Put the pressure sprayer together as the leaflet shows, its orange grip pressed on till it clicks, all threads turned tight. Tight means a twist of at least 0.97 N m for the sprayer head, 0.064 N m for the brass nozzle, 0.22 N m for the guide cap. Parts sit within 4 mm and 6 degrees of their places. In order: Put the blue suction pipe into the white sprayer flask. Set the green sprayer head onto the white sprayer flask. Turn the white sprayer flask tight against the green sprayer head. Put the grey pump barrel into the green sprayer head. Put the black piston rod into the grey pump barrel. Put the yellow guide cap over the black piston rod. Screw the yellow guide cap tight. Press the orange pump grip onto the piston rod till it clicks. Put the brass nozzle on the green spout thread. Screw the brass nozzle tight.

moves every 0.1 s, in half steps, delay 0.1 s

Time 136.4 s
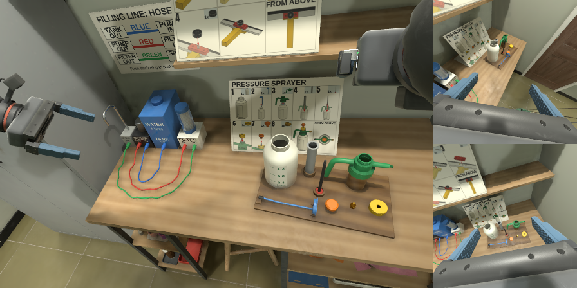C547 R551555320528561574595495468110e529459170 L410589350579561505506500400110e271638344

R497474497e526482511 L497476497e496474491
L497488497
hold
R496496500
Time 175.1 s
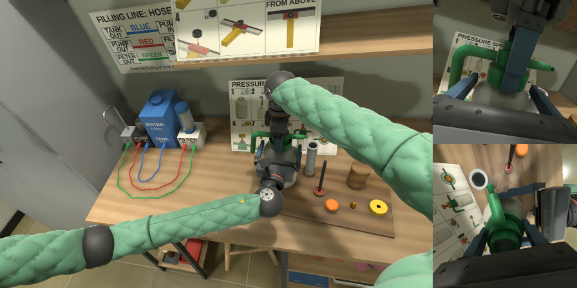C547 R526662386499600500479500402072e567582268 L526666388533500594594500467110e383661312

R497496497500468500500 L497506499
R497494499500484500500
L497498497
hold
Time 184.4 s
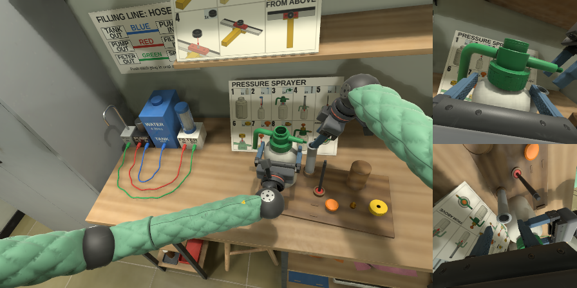C547 R554662385468593519451501413053e573586249 L526667388533500594594500467110e383661312

hold
R489518504
R484540508 L496496495502502499500
R480546510
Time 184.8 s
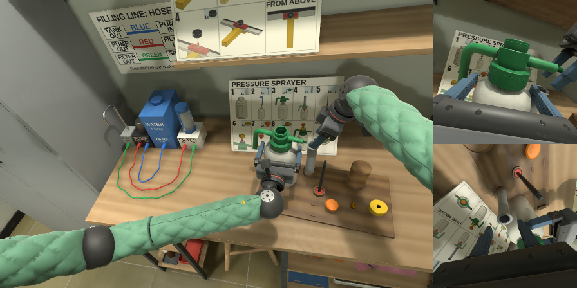C547 R553665385468593519451500413053e572586250 L526667388533500594594500467110e383662312

R486532508 L497498499500500500500
R490516502
hold
hold
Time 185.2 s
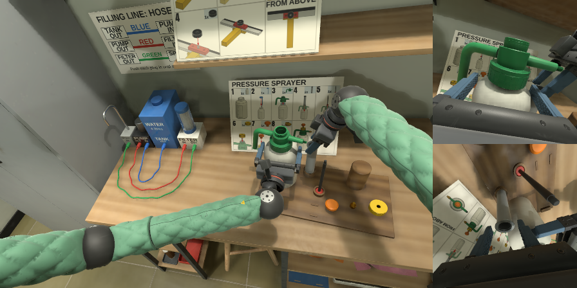C547 R551672387468593519451500413053e570590252 L526668388533500594594500467110e383662312

R497496499
R497496499500500500476 L496496500500500500480
hold
hold
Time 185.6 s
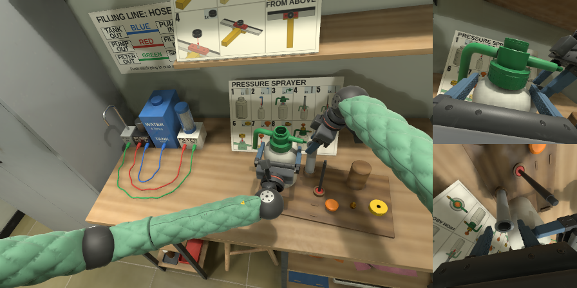C547 R551671387468593519451500413053e570590252 L526668388533500594594500467105e383662312

hold
hold
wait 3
R497484499 L497498499
R497470499e498492516 L497500499
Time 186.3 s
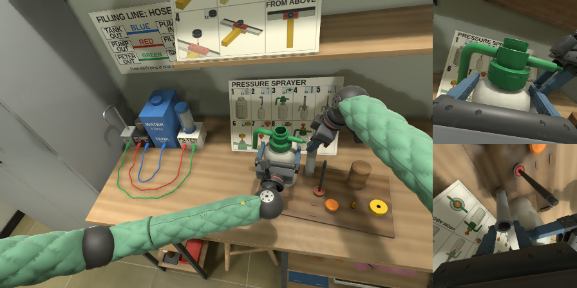C547 R551671387468593519451500413038e570590252 L526668388533500594594500467105e383662312

R497462499
R497458499
R497448499
R497428499
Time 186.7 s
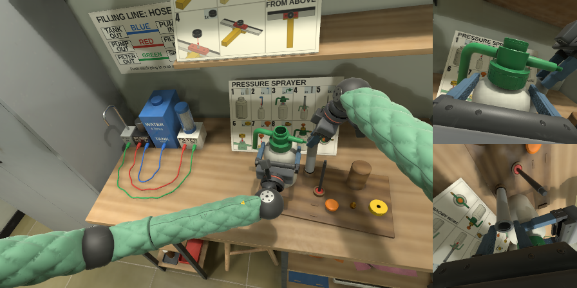C547 R551664387468593519451500413038e571587252 L526668388533500594594501467105e383661312

R497402499
R497378499e508460505
R496362500e509452512
R495360498e507456512
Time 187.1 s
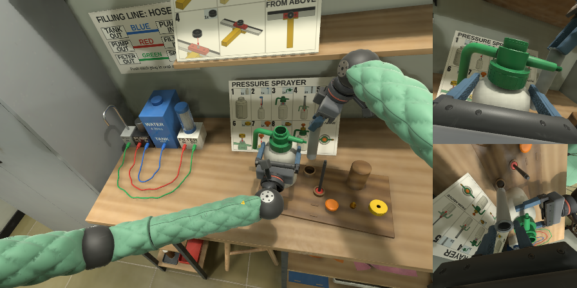C547 R551643387468593519450501413038e574580250 L526668388533500594594501467105e383661312

R495362498e504460516
R489362498e502462516
R470368499e500464522
R444380498e497468527
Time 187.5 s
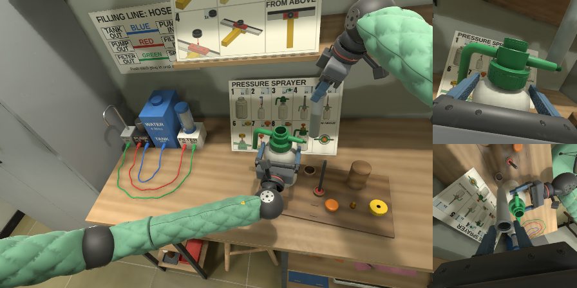C547 R549615387468593519450501413038e576570249 L526668388533500594594501467105e383661312

R412408500
R391438501
R399474500
R423498500
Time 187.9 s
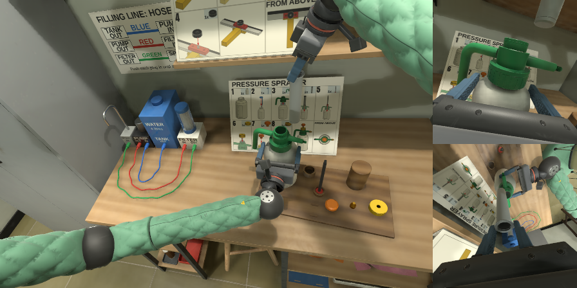C547 R532598387468593519450501413038e576565253 L526668388533500594594500467105e383662312

R458524497
R481538496e495518508
R495530498e495510510
hold
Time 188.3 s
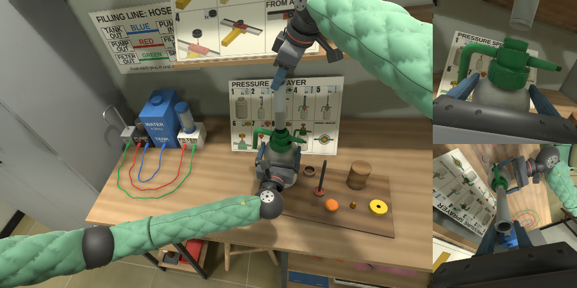C547 R524604387468593519451500413038e575567255 L526668388533500594594501467105e383662312

hold
hold
hold
hold
R497504499499500498500
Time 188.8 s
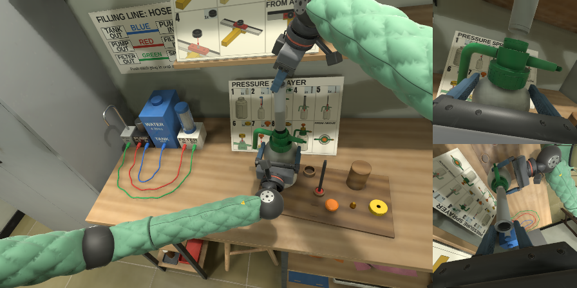C547 R524605387468593519451500413038e575567255 L526668388533500594594501467105e383662312

R500512500
R498518501
R497518499
hold
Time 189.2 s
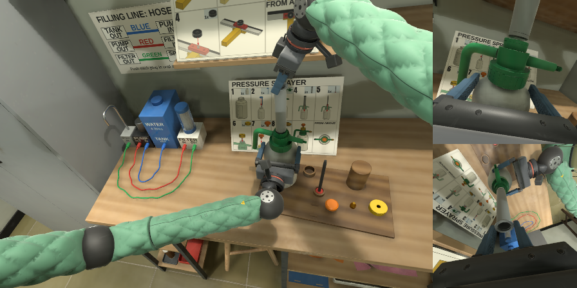C547 R525607387468593518451500413038e574568255 L526668388533500594594501467105e383662312

hold
hold
hold
R497526499
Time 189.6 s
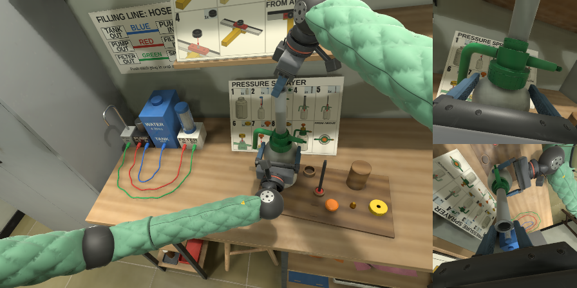C547 R525609387468593519451501413038e574568255 L526668388533500594594501467105e383662312

R497558499
R497582499
R497588499e492532507
R497592499
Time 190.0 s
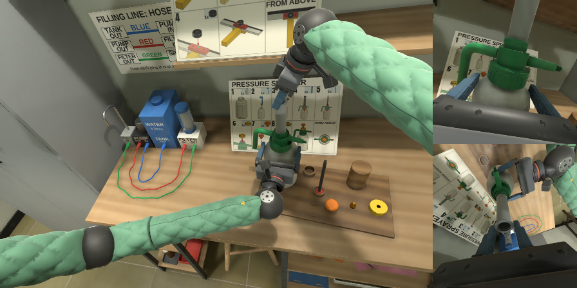C547 R525622387468593518451500413038e574573255 L526668388533500594594501467105e383662312

R497592499
R497578499
R497560499
R497542499
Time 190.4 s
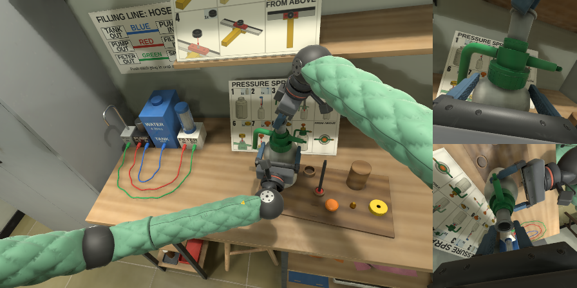C547 R525641387468593518451500413038e573579254 L526668388533500594594501467105e383662312

R497528499
R497512499
hold
R497500499
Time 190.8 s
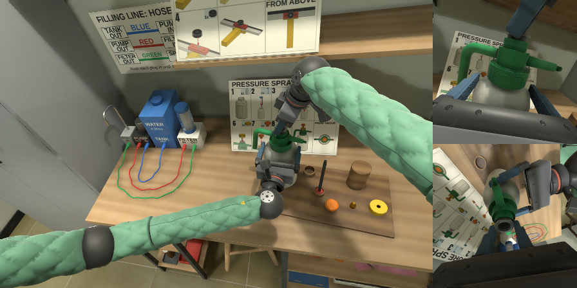C547 R525646387468593518451500413038e572582254 L526668388533500594594501467105e383662312

hold
R497500499499500498510
hold
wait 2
R499494496
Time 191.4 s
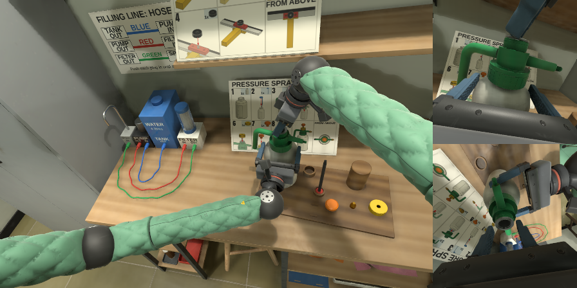C547 R525646387469593518451500413048e572582255 L526668388533500594594501467105e383662312

R508486488502506499500
R521480477500514500500
R547492454500526500500e516488453
R569512435499538498500e521486427
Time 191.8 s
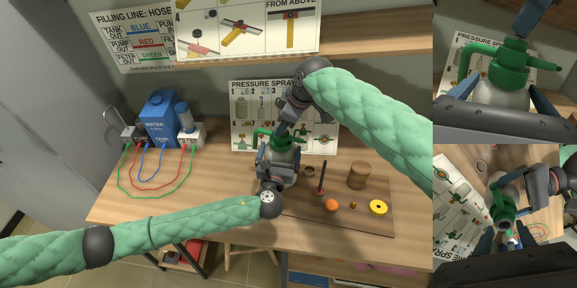C547 R527645385470593520447501415048e573581251 L526668388533500594594501467105e383662312

R588524421499546498500e521488410
R592528417500550500484e517490406
R589528421501550502500e514488409
R580528429503544501500
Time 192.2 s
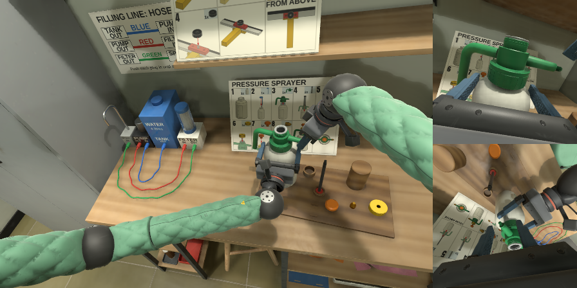C547 R544649371478593528423501436046e578577232 L526668388533500594594501467105e383661312

R549532455503530501500
R523536482501518502500
R506528498
R500510500
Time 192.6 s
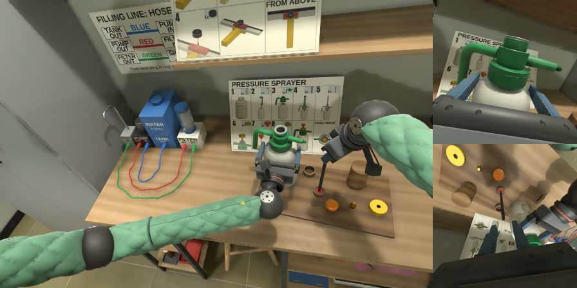C547 R556656361483593534410500456032e580576220 L526668388533500594594500467105e383662312

hold
hold
hold
R497496499500502500500
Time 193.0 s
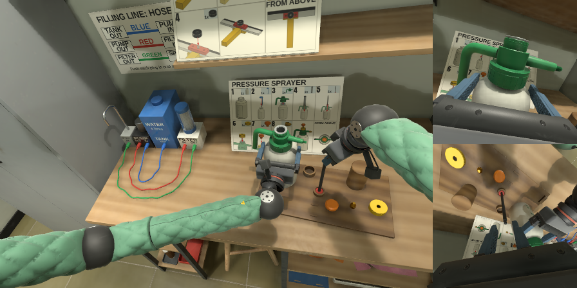C547 R557658361484593533410500456032e580576220 L526668388533500594594501467105e383662312

hold
hold
R493524509502500499500
R488550518
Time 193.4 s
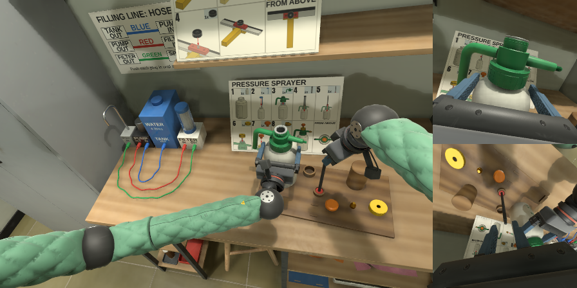C547 R557658361484593534410500457032e579576220 L526668388533500594594501467105e383662312

R486556518
R489540517
R495520508
R494506500
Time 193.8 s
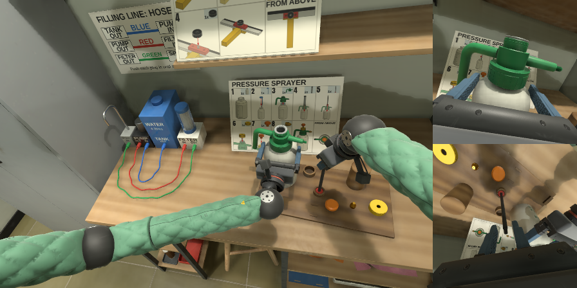C547 R555669364484593534410500457032e578582225 L526668388533500594594501467105e383662312

hold
hold
R497494499499500498468
hold
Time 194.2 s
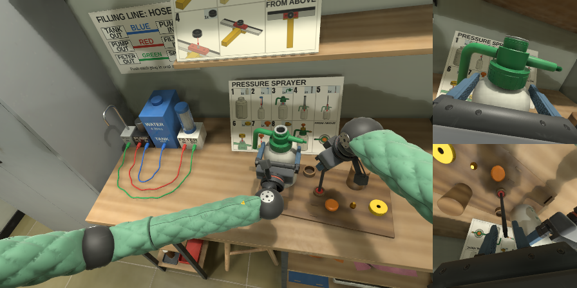C547 R555670365484593534410500457032e578582225 L526668388533500594594501467105e383662312

hold
hold
R497498499
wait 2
R497478499
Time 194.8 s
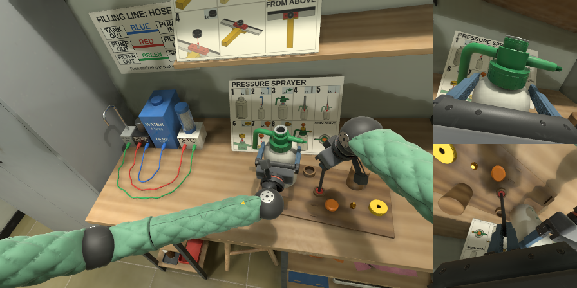C547 R555670365485593534410501457009e578582225 L526668388533500594594501467105e383662312

R495456498e502486506
R492434497
R489420494
R485396489
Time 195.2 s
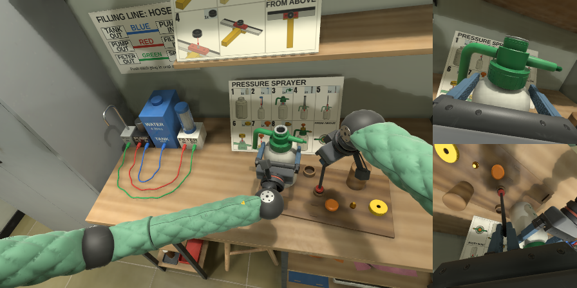C547 R555662365485593534410501457009e579579224 L526668388533500594594501467105e383661312

R484374487
R480362486
R475360486e506464493
R457368489e505466502
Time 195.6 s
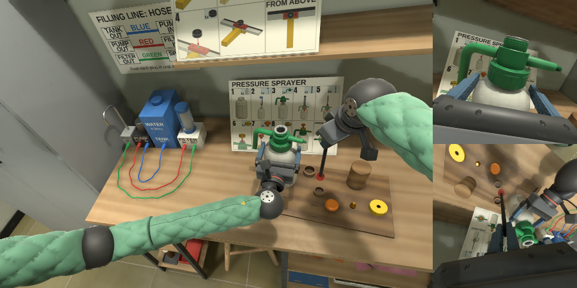C547 R552638362485593534410501457009e580571219 L526668388533500594594501467105e383661312

R440374495e503472518
R426388513e501484540
R423398538
R437412569
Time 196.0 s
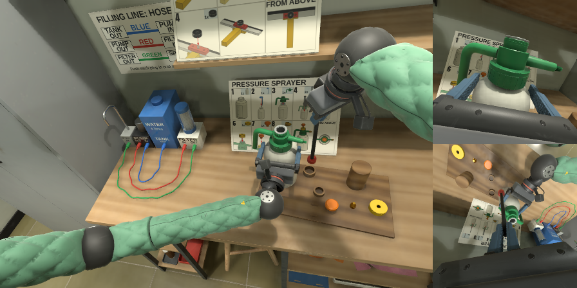C547 R541613362485593534410501457009e581565221 L526668388533500594594500467105e383661312

R449424595
R459450595
R464474578
R469506548502500499500
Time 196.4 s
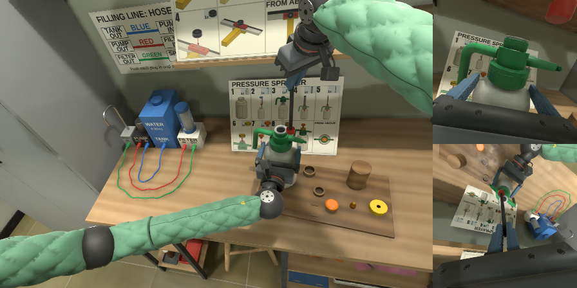C547 R530598379485593533410500457009e578565242 L526668388533500594594501467105e383662312

R476526526
R484524508
R492510501e496504512
hold
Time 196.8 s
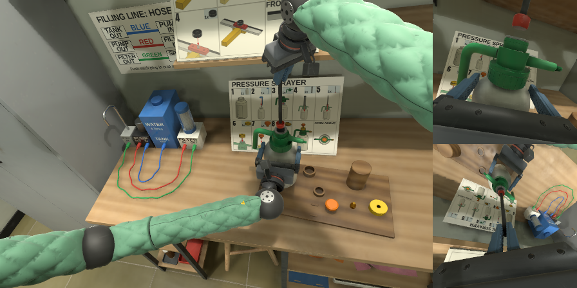C547 R526602387485593534410501457009e576567250 L526668388533500594594501467105e383662312

hold
hold
R498508501
R500518500
